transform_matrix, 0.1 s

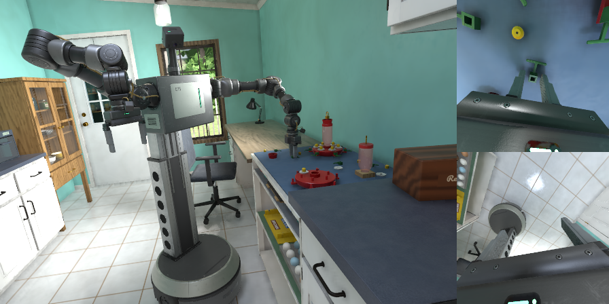R 316 -470 309, 0 0 -100, 0 -100 0, 110. L 467 469 29, 0 0 -100, 84 -55 0, 31. Base. Camera 1150 -932 481, -63 74 -25, 78 62 -10
right matrix: 1.000 0.000 0.000 0.316 0.000 -1.000 0.000 -0.470 0.000 0.000 -1.000 0.309; gripper: 0.110
left matrix: 0.546 0.838 -0.001 0.467 0.838 -0.546 -0.002 0.469 -0.002 0.000 -1.000 0.029; gripper: 0.031
base: 0.000 0.000 0.000

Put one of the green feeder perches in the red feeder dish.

left matrix: 0.546 0.838 0.002 0.468 0.838 -0.546 -0.002 0.469 0.000 0.002 -1.000 0.025
